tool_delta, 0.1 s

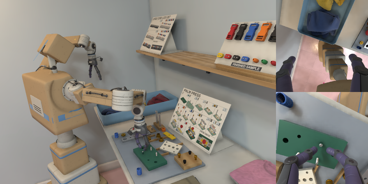R -42 665 1061, 0 100 0, -65 0 76, 20, tips 0 -19 146, 0 18 146. L -368 365 1616, 0 100 0, 67 0 -74, 126, tips 0 75 146, 0 -74 147. Base. Camera 1497, -3 30 95, 99 10 0

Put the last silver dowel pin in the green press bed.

R470522485500500500501t500500500i500500500 L500500500500500500500 B500500500
